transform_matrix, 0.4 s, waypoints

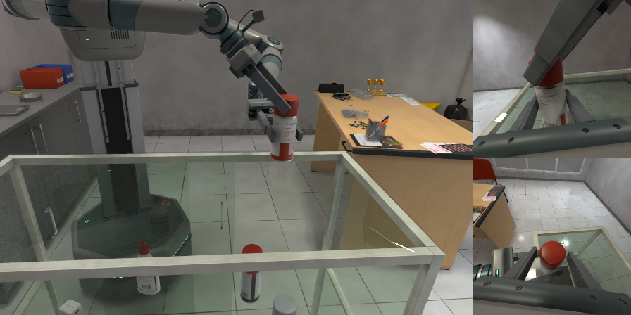R 767 335 1030, 44 56 -71, 79 -62 0, 76. L 784 333 950, 95 -24 -21, -24 -97 0, 61. Camera 1392 -116 1233, -81 41 -42, 44 90 2
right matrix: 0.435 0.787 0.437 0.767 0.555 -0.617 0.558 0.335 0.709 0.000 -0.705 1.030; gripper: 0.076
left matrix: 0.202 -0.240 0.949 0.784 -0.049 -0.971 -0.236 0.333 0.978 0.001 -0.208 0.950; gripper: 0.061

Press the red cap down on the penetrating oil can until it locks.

right matrix: 0.435 0.787 0.437 0.767 0.555 -0.617 0.558 0.334 0.709 0.000 -0.705 1.053
left matrix: 0.201 -0.241 0.950 0.784 -0.049 -0.971 -0.236 0.333 0.978 0.001 -0.207 0.950; gripper: 0.041
